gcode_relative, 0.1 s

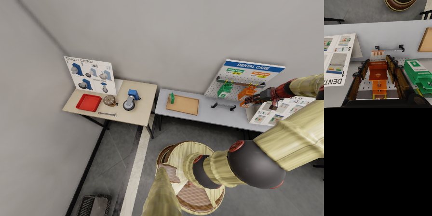R 542 -356 257, 26 0 -97, -2 100 0, 55. Base. Camera 37 200 945, 42 9 -90, 21 -98 0

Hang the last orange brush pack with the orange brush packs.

G91 G1 X4.9 Y0.4 Z-0.5 A0.1 B-0.2 C-0.2 S52.7
